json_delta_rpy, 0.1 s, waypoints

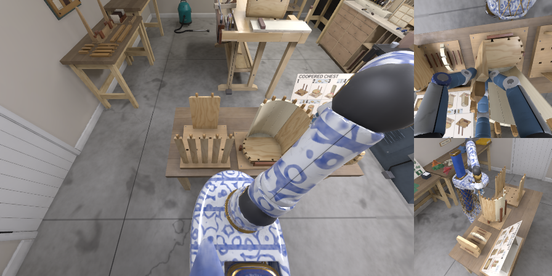R 371 -323 359, 0 0 -100, 60 80 0, 6, tips 0 -20 146, 5 3 146, -6 4 146. Base. Head 0 58. Camera 9 151 861, 53 0 -85, 0 -100 0

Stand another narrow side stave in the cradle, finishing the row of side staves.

{"arm": {"position": {"x": 2.9, "y": 1.8, "z": -3.0}, "thumb": {"thumb_x": 0.0, "thumb_y": 15.1, "thumb_z": -7.0}, "index": {"index_x": -18.2, "index_y": -10.7, "index_z": -14.2}, "middle": {"middle_x": 17.7, "middle_y": -10.1, "middle_z": -13.2}}, "base": {"forward": -0.1, "left": 0.0, "turn_left": 0.0}, "head": {"pan": 0.6, "tilt": 0.0}}
